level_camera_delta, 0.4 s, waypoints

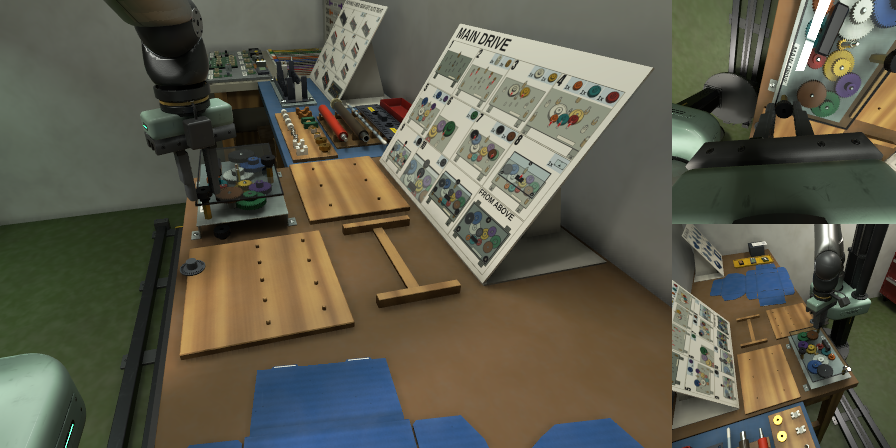R -204 279 557, 0 100 0, 81 0 59, 25. Base. Camera 362, -1 53 85, 100 2 0

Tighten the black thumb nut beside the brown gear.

R499500501500603500496 B500500500
